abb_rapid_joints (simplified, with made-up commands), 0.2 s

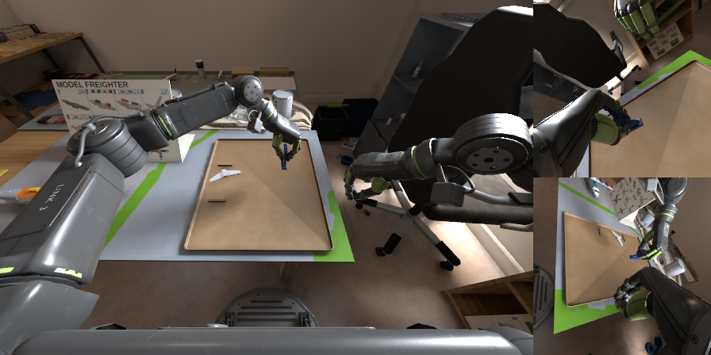R joints 118 81 -107 135 98 -58 5, 345 -216 178, -1 0 -100, 64 77 -1, 0, tips 16 44 122, 24 54 125, 5 49 124, -10 41 61, -22 40 55. L joints 88 15 -82 74 105 -64 -33, 514 -61 150, 1 -1 -100, -5 100 -1, 2, tips 15 -37 124, 23 -54 125, 7 -55 125, -10 -43 56, -22 -42 51. Torso joints 272. Base. Head 0 49. Camera 100 -3 529, 65 0 -76, 0 -100 0
T_ROB_R: MoveAbsJ [117.8,80.7,-107.0,135.5,97.8,-57.7,5.2], v10, fine, tool0;
T_ROB_R: g_MoveTo 0.0;
T_ROB_R: Set_thumb [16.4,44.2,122.1];
T_ROB_R: Set_index [23.6,53.8,125.4];
T_ROB_R: Set_middle [5.4,49.2,124.4];
T_ROB_R: Set_ring [-9.7,40.9,60.8];
T_ROB_R: Set_little [-21.6,40.3,54.7];
T_ROB_L: MoveAbsJ [88.0,15.5,-82.2,74.0,105.2,-63.7,-32.9], v10, fine, tool0;
T_ROB_L: g_MoveTo 2.4;
T_ROB_L: Set_thumb [15.1,-37.2,123.8];
T_ROB_L: Set_index [23.1,-54.3,125.1];
T_ROB_L: Set_middle [6.5,-54.9,125.0];
T_ROB_L: Set_ring [-9.8,-42.9,56.1];
T_ROB_L: Set_little [-21.9,-41.9,50.7];
Set_torso [271.7];
Set_base [0.0,0.0,0.0];
Set_head [-0.1,49.3];

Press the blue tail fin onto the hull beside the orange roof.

T_ROB_R: MoveAbsJ [117.9,80.7,-107.0,135.5,97.7,-57.7,5.2], v10, fine, tool0;
T_ROB_R: g_MoveTo 0.4;
T_ROB_R: Set_thumb [15.9,45.4,122.3];
T_ROB_R: Set_index [23.7,52.8,125.4];
T_ROB_R: Set_middle [5.4,49.7,124.6];
T_ROB_R: Set_ring [-9.8,41.0,60.9];
T_ROB_R: Set_little [-20.9,40.3,54.0];
T_ROB_L: MoveAbsJ [88.8,25.6,-83.8,86.7,99.3,-59.5,-19.2], v300, fine, tool0;
T_ROB_L: g_MoveTo 0.0;
T_ROB_L: Set_thumb [15.2,-42.4,122.6];
T_ROB_L: Set_index [22.5,-51.2,123.9];
T_ROB_L: Set_middle [6.2,-51.7,123.6];
T_ROB_L: Set_ring [-9.9,-43.1,56.1];
T_ROB_L: Set_little [-21.4,-41.4,51.3];
Set_base [0.0,-0.1,0.0];
